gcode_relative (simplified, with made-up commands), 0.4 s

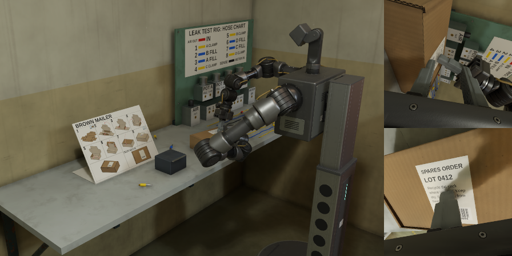R 570 -11 893, 6 30 -95, -19 -93 -30, 0. L 480 92 928, 84 -51 -21, 18 -11 98, 40. Base. Camera -714 1820 1721, 59 -73 -34, -77 -63 1

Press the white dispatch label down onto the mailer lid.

T1 G91 G1 X-0.9 Y-0.2 Z-3.8
T2 G91 G1 X3.5 Y24.8 Z8.1
